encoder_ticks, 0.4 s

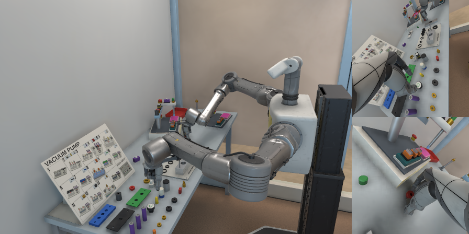R joints 81 65 -103 116 52 -85 135, 637 -344 785, 1 -2 -100, 53 -85 2, 11, tips 17 32 122, 18 71 124, 7 47 80, -11 44 70. L joints 55 97 -51 120 112 -50 -20, 545 377 932, 0 0 -100, -59 81 0, 18, tips 15 -27 134, 17 -75 135, 7 -47 80, -11 -44 71. Torso joints 596. Base. Camera 145 1240 1583, 31 -88 -36, -95 -31 -5
2972,2790,878,3364,2645,1085,3588,11,17,32,122,18,71,124,7,47,80,-11,44,70,2673,3155,1466,3418,3326,1477,1817,18,15,-27,134,17,-75,135,7,-47,80,-11,-44,71,596,0,0,2048

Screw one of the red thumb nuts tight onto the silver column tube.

2980,2798,883,3370,2653,1080,3582,0,18,40,120,20,63,121,7,47,74,-11,44,65,2673,3155,1466,3418,3326,1477,1817,18,15,-27,134,17,-75,136,7,-47,80,-11,-44,71,596,0,0,2048
